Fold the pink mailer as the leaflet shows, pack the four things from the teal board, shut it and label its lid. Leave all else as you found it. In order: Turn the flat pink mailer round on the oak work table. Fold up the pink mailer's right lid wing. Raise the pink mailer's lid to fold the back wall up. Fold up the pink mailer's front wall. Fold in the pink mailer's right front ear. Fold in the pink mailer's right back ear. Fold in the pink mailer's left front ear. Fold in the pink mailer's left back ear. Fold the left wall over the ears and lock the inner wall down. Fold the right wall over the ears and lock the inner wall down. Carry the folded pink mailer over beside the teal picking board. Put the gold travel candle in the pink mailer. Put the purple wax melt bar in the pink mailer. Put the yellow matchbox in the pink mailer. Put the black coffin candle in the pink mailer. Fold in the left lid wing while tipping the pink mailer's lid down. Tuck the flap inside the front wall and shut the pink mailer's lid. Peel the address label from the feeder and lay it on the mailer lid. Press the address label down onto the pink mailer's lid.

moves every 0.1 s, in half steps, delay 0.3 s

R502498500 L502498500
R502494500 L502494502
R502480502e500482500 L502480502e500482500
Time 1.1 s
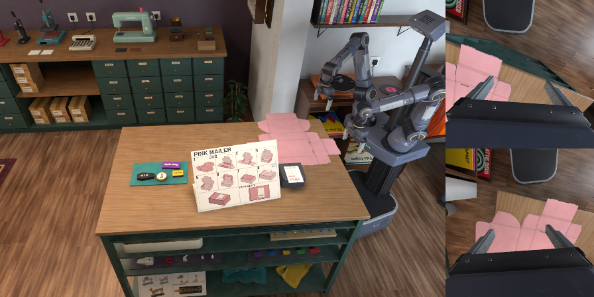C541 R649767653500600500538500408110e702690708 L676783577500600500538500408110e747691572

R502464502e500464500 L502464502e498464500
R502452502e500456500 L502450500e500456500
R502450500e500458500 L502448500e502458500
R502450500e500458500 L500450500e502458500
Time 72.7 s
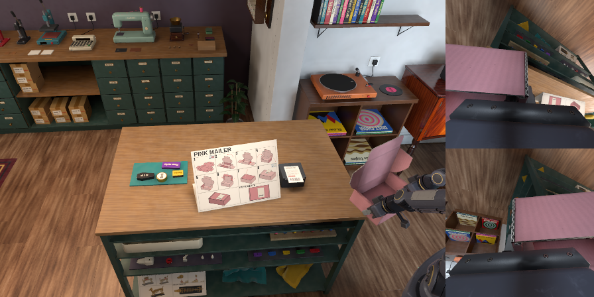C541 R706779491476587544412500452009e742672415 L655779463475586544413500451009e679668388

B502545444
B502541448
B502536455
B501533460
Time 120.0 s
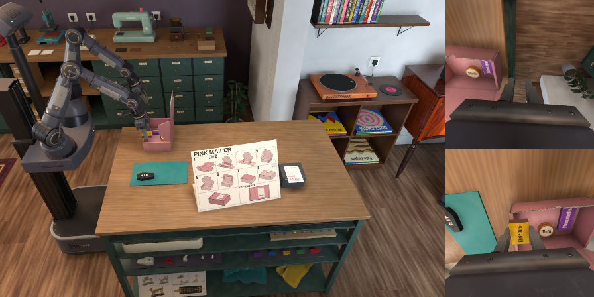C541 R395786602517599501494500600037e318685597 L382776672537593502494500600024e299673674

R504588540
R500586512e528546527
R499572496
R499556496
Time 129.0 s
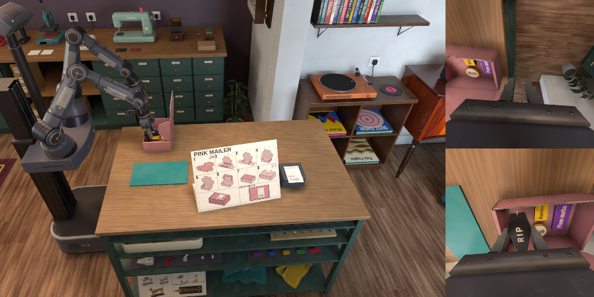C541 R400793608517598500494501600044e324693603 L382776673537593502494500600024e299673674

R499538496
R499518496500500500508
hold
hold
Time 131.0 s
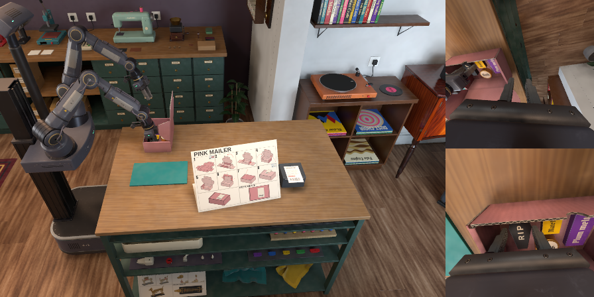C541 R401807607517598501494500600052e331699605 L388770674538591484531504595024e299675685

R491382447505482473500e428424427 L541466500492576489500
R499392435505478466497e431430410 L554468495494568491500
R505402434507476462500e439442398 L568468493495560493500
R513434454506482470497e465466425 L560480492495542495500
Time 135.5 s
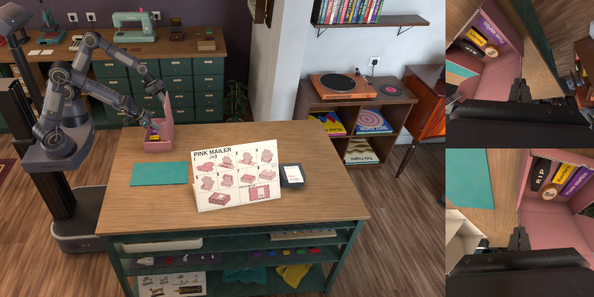C541 R413770594561577519468503595002e317675573 L413769656556577471550496586002e314682684

R476512521516552476500e485518599 L480518480483446477500e513500402
R475518515515546473500e497526586 L476524484484454473500
R472526502509522464500e530532547 L472532493493478465500
R471534496503504455500 L471540500501496455500
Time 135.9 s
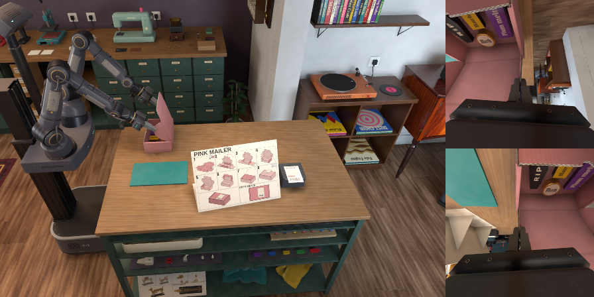C541 R408772595577563509486503599002e314675577 L407772651577563494511497599002e310676665

R473538495498498451500 L472544504503502453500
R475534497500498457500 L474540503502502459500
R485516497500500478500 L486524501500500480500
R493504497
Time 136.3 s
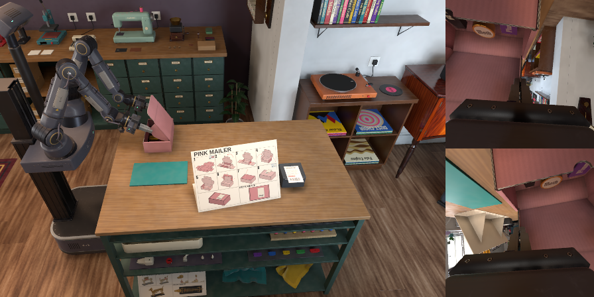C541 R402778597592540497505496600002e319682591 L401777649592539506492504600002e320682657

hold
hold
R502498498500500500514
hold
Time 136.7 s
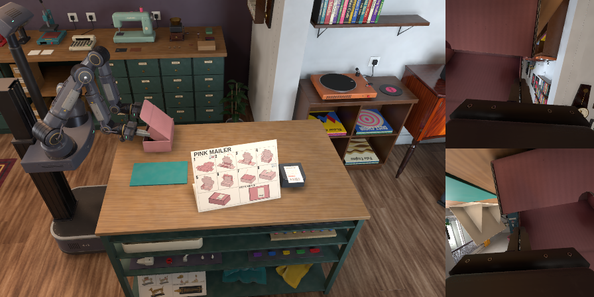C541 R399783597598521498503496600002e326693602 L398782649598520505494505600002e332692652

hold
hold
R487492495498498500500
R456478482491488504500
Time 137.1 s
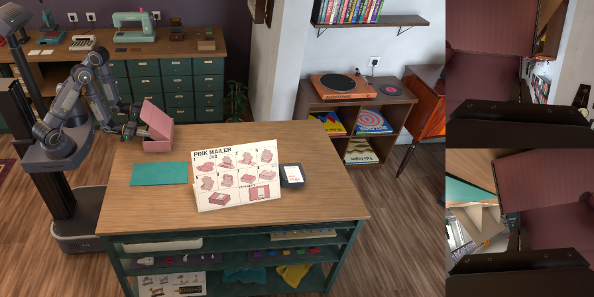C541 R399782597598521498503496600010e326693602 L398782649598520505494505600002e332692652

R443466469477478509500
R461460459458472515500
R485458458445466519500
R501452463439464520500
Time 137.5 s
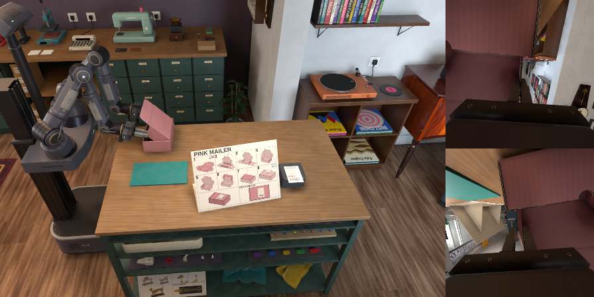C541 R395781595597522501499499600016e324690600 L398782650598520505494505600002e332692652

R506444470440464524536
R511438485443464530500
R514436497445464533500
R517430505446464535500
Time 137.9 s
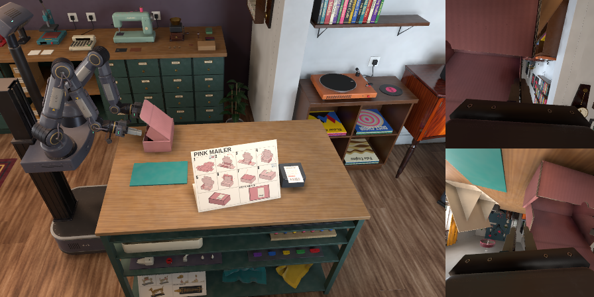C541 R391772587592537513474533591016e312675582 L398782650598520505494505600002e332693652

R519428513444464536500
R518434521444466536500
R516446540453464528500
R514468579476460511500
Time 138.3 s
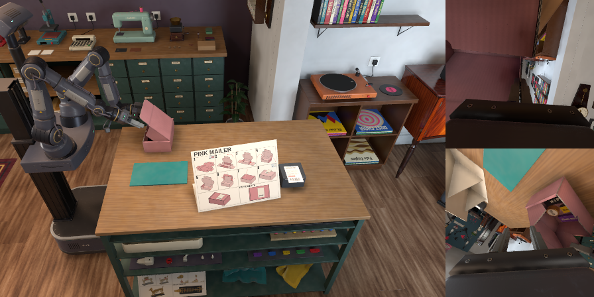C541 R394757585576563515442555560050e293667566 L398782649598520505494504600002e332693652

R510490610498458498500
R508504623505460493500
R507510629507460493500
R505512627509462492500
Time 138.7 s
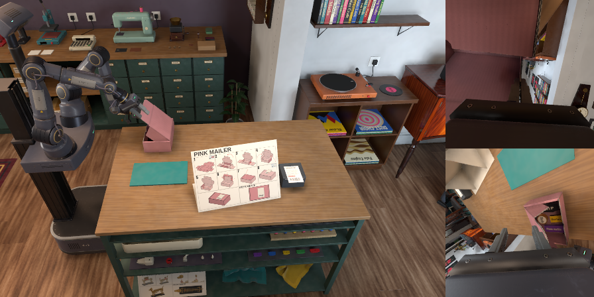C541 R399746595560580511420556522052e295668567 L398782649598520505494504600002e332693652

R495516607509468492500
R473528558505482495500
R460534514
R461532500
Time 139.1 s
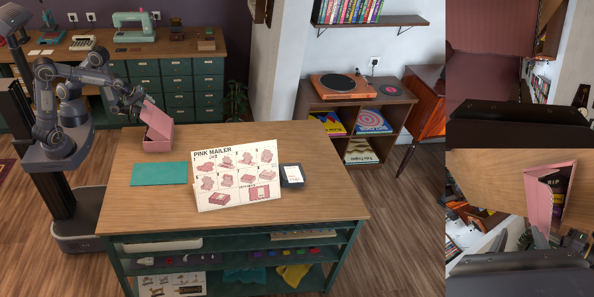C541 R401748622557576531420560501052e304670570 L398782649598520505494504600002e332693652

R469528498
R475532499
R479536496
R483544497
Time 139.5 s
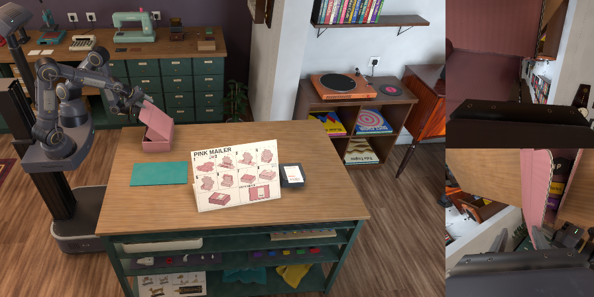C541 R395754629556574537422562495051e305671571 L398782649598520505494505600002e332693652

R489546498
R498544498
R500534498 L502502500501498506512
R495510497
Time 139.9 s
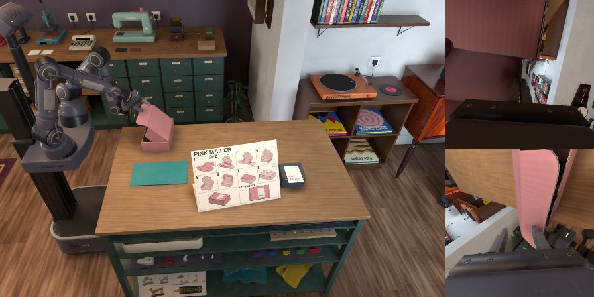C541 R391760629557573538422563496051e305671572 L398782649598519505494505600002e333693652

R491490498 L487508498
R493488497 L452522493
R498490498 L438532498502508508495
L471524520505528515500
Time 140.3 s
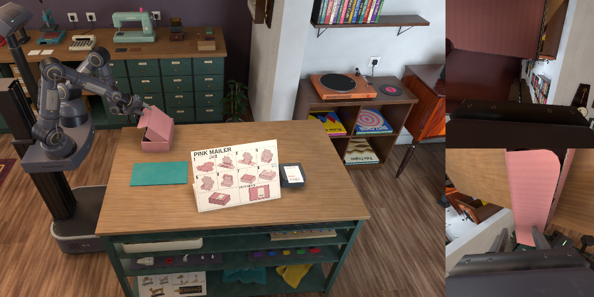C541 R392766629557573538422562496051e308672574 L398782649598519505494505600002e333693652

L506516542509544523500
L532510536509550525500e468468584
L551508520511552524500e469474567
L563508508513552526500e477486558
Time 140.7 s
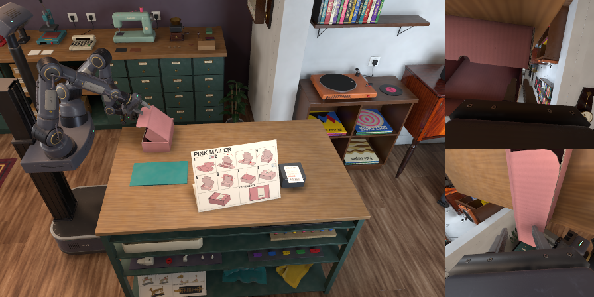C541 R391764629556574537421562496052e306671573 L390787651597525497502503600014e334695654

L557510491513550526500e491498545
L545514481511544522500e505510527
L523516483507526513500e515514511
L507516493
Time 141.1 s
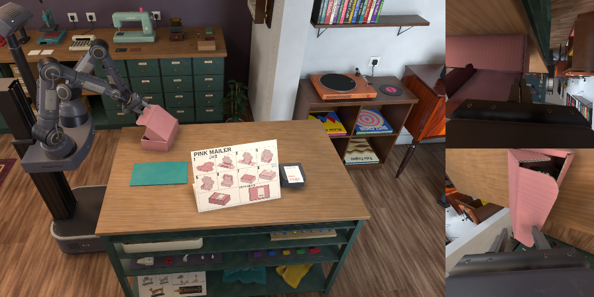C541 R391764629556574537422562496052e307672573 L399790655583542465539499592002e328690670

L497512496
hold
L498498498500500500500
hold
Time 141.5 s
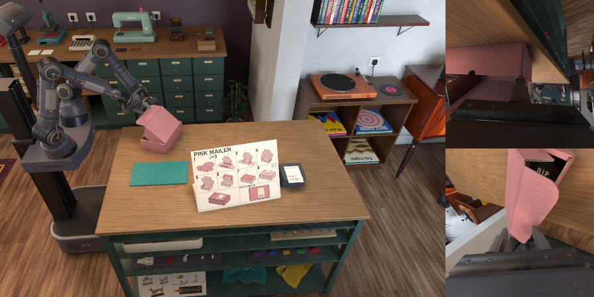C541 R391764629556574537422562496052e307671573 L406793652569553451558500582000e330692673

hold
hold
hold
L488494511
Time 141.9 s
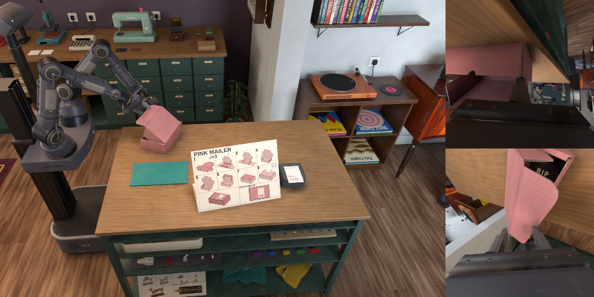C541 R391764629556574537421562496052e307671573 L406793652570552451558500582000e330692674

L482488522500504500500
L509482535500520500500
L546482534500540500500
L572492512500550500500e554560505
L577500478500548502500
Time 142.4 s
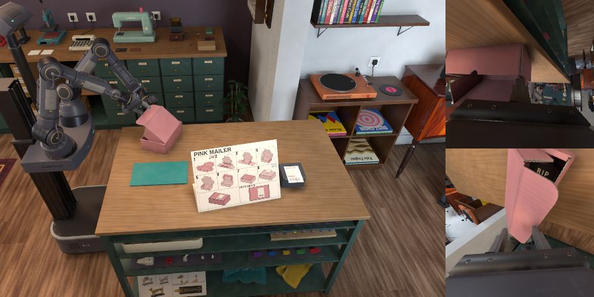C541 R391764629556574537421562496052e307671573 L404791655568552449560500580000e329691675

L558508454502530502500
L535512450
L515512464
R498498498 L504514487
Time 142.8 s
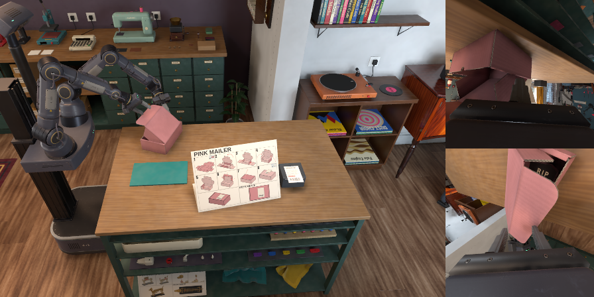C541 R391764629556574537421562496052e307671573 L419790656547553430583500556000e338702677

L498518498
L498522498500500500500
L498522498
hold
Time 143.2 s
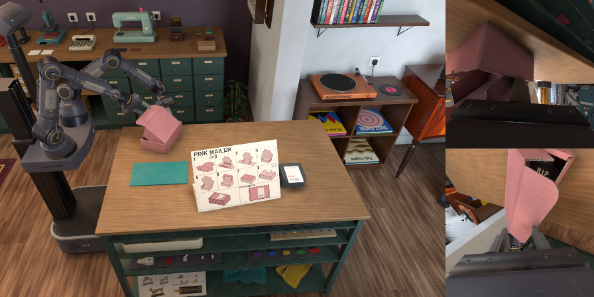C541 R391764629556574537421562496052e307671573 L422793650547553429584500555000e342706674

hold
hold
R512502510500522500500
R527502521500544500500
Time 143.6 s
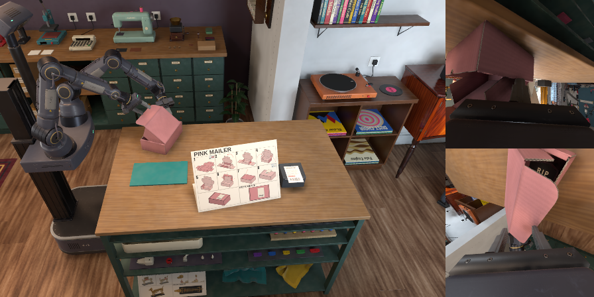C541 R391764629556574537421562496052e307671574 L422793650547551428584500555000e343707675

R531500533500552498500
R530500527500550498500
R522508516502532498500
R513518504
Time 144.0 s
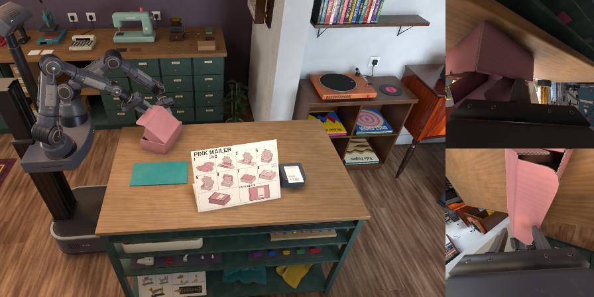C541 R394764632562575525422561511052e302673586 L422793650547551428584500555000e343708675

R511522494
R513524493
R517526493
R518526490
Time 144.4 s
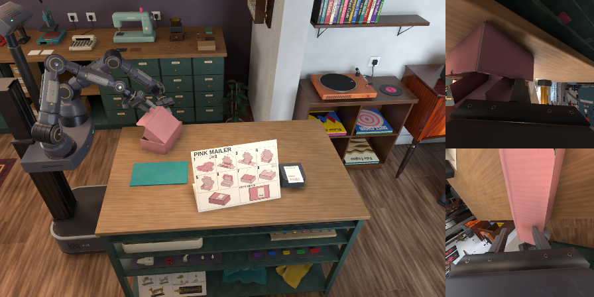C541 R398767635566574514426561526052e297681605 L422793650547551428584500555000e343708675

R520526490
R520526490
R515530493
R507530495
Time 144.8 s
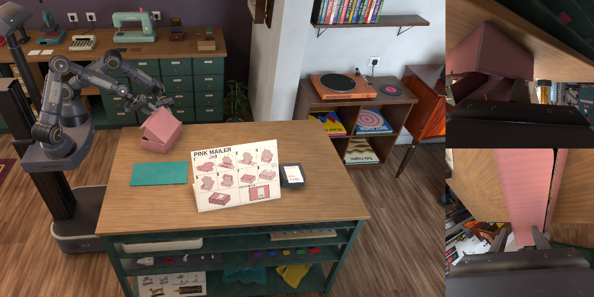C541 R401772634566574514425561526052e301683606 L422793650547551428584500555000e343708675

R501530496
R499530496
R498530498
R498530498
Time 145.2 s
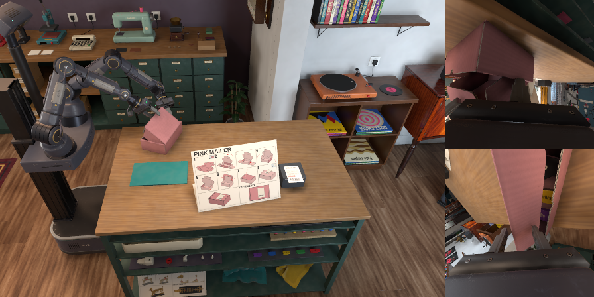C541 R403778633566574514426561526052e306685607 L422793650547551428584500555000e343708675

R497534496
R495536497499500504500 L494518501
R488530500500504520500 L491502508
R480524502502508538500 L487482519
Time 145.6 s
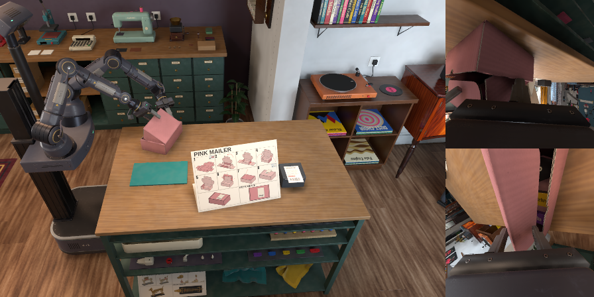C541 R402784634566574514426562526052e307688610 L422793650547551428584500555000e343708675

R482520502502508549500 L482468540
R484520501500506551500e563508467 L480456555
R488522500501504547500 L480458565
R490526500502502540500 L484464560
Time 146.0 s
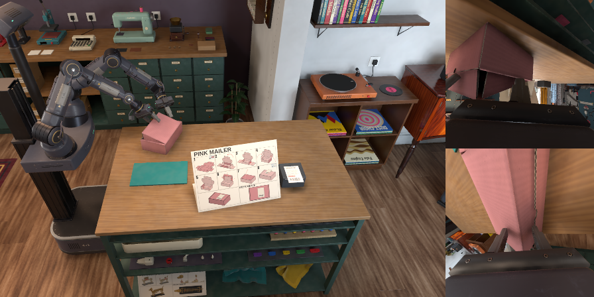C541 R400790634552584512417547530052e312689608 L421791653546553429584500555000e341706675

R494528499501500524500 L489476539
R496528499500500508500
R498518498
L497498496
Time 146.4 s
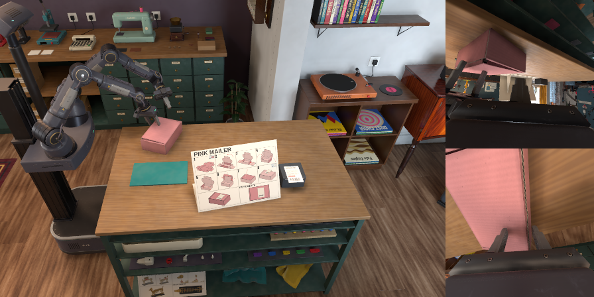C541 R398794635524597511407519533052e324692603 L418783666547553429584500555000e337701680

hold
hold
hold
hold
L501500496
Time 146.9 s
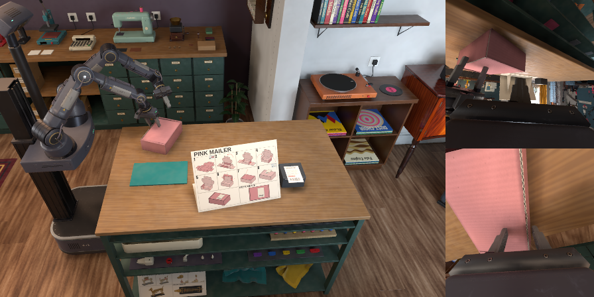C541 R398796635523597510407519533052e326694603 L417783666546553429584500555000e337701680

hold
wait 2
R489456486503500504482 L490494500500490500500
R487410468502500500500 L480488502500480502500
R511402433498502488500 L474482503502474502500
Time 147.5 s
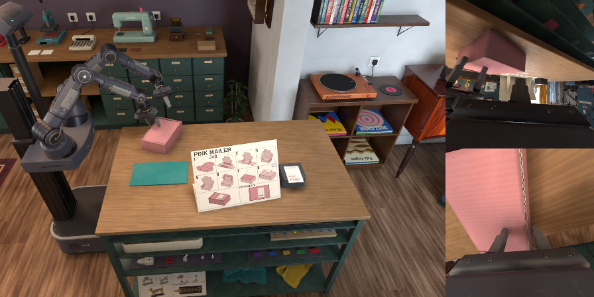C541 R398796635523597510407519533052e326694603 L418783666546553429584500555000e337701680

R538436405489502478500 L474486503502474502500
R559460386486504472500e487480476 L478488504500474502500
R560472384486504472500e494488479 L478488504500476502500
R555476379487504474500e501490475 L476488503502476502500
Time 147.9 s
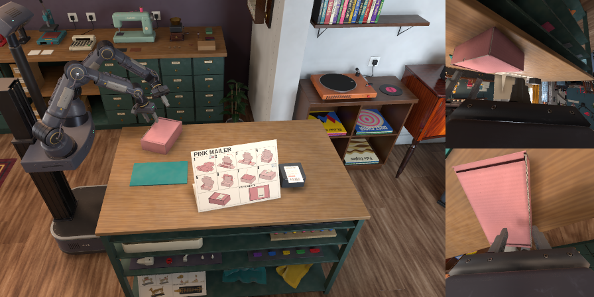C541 R398783628526596509408522533048e321685596 L415781667554554435577500564000e332695679

R549476376487502476500e504488471 L476486501502476500500
R542476371487500476500e504488467 L476486503500474500500
R533476371485498476500e503488463 L478488502500474502500
R525478369483498477500 L476488505500474502500
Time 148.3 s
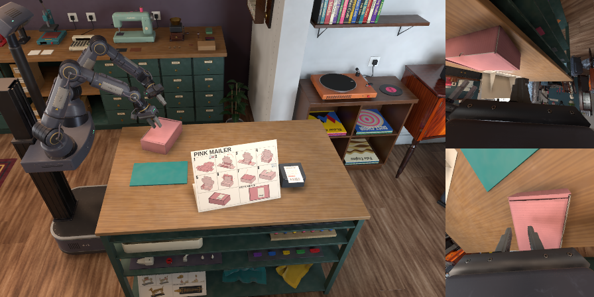C541 R411776603544590499415542532034e319682590 L410779668565555447563501578000e324687678

R516478368483498477500 L476486503500476502500
R505480371485496478500 L476488503502476502500
R495482364484494479500 L476488505502474502500
R480486367484490481500 L478486502500476502500
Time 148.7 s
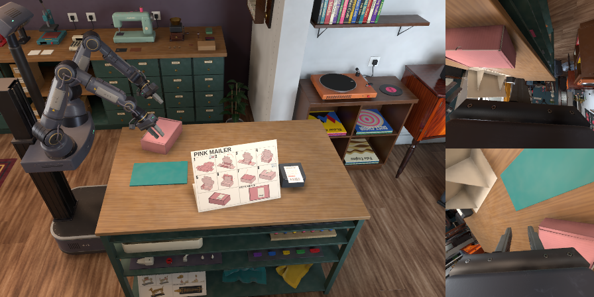C541 R419771575559580490424559526034e319679581 L405776669573556461547501589000e316681677

R466488372486488482500 L478486504500476502500
R447494380489484484500 L476488505502474502500
R431500391489482484500 L476488505502474502500
R408504408493478483500 L476488505500474502500
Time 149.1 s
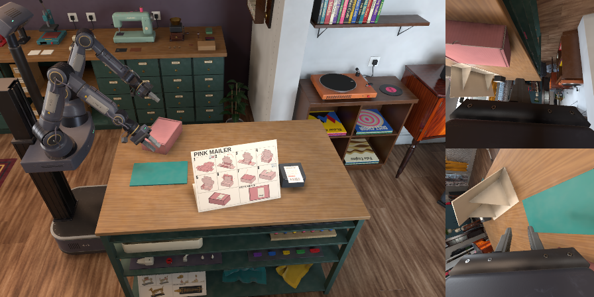C541 R418768547571569485433573514034e318675567 L401774670578557475530501596000e309677675

R393504436499474484500 L476488505500476502500
R378504461507472484500 L476488505500476502500
R379506487511474485500 L479488506500476500500
R419506502509482492500 L487492505500484500500
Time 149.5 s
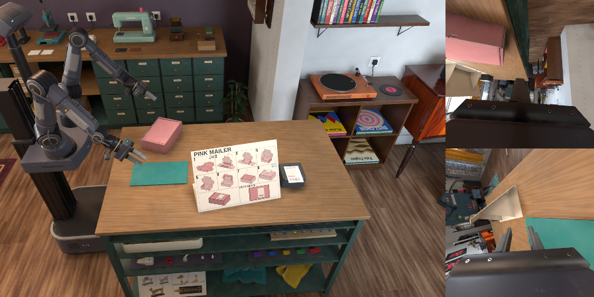C541 R404768524581558491441581500034e308673541 L396771671581558491511500599000e304673668

R470504504504492497500
hold
hold
hold
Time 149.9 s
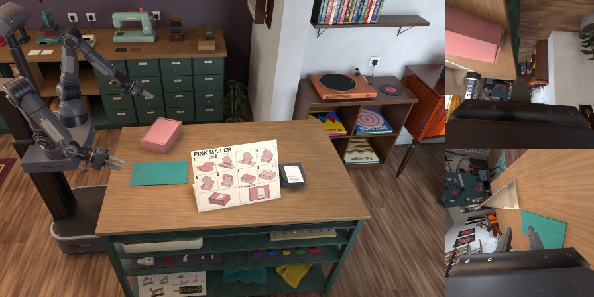C541 R381768519586550508451587495034e293672530 L392769671581559503496500600000e300671658

L496498501
L495498503
R496498503
hold
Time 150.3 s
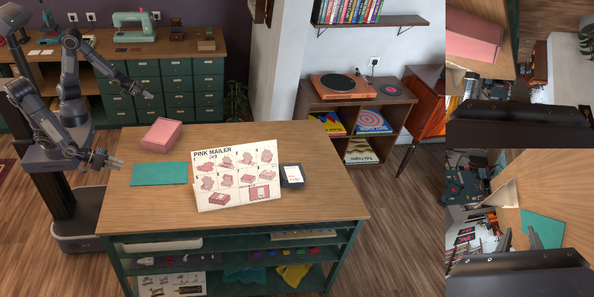C541 R381769519586550509451587495034e294672530 L392769672581559504495500600000e300671658

hold
hold
B500498500
B499494500
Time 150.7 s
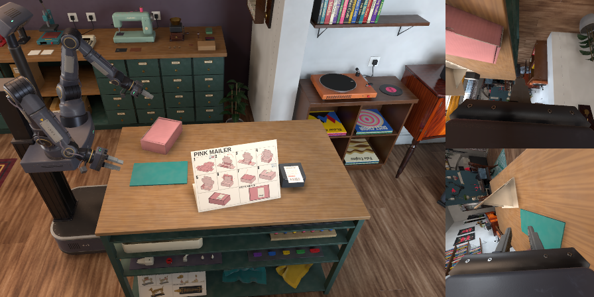C541 R381769519586550509451587495034e293672530 L392769672581559504495500600000e300671659

B498487500
B497479499
B496471499
L497498496 B496465499
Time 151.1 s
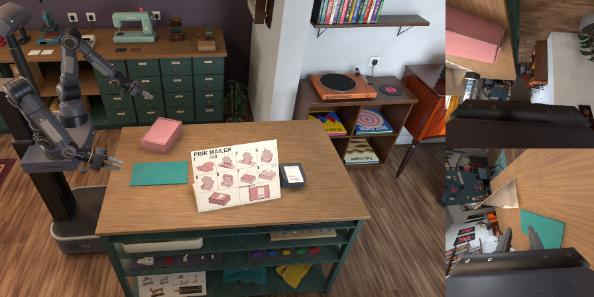C541 R381769518586550509451587495034e293672529 L392769671581559504495500600000e300671657

B495460498
R500500500 B494453498
B493447498
R497500496 B492442498
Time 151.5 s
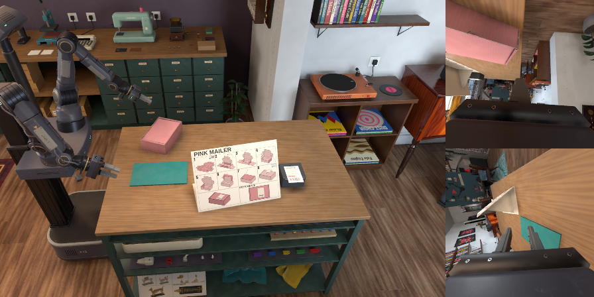C541 R380769504586550509451587495034e293672518 L391769657581559503496500600000e299671646

B491438497
B491436498
B491433498
B491431497
